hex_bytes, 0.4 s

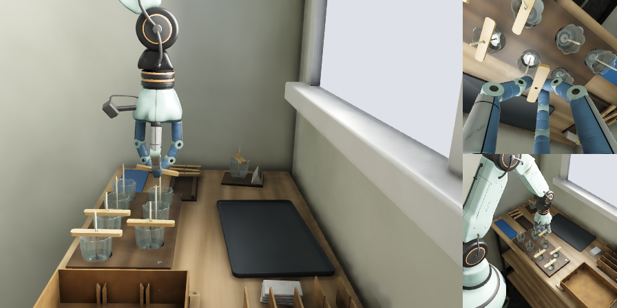R -128 264 870, 0 100 1, -6 -1 100, 14, tips 0 -21 147, 10 6 147, -7 11 148. Base. Camera 390, 1 26 97, 100 -4 0

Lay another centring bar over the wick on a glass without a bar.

81873E7FA800800800E97800800800800800800800800800800800800
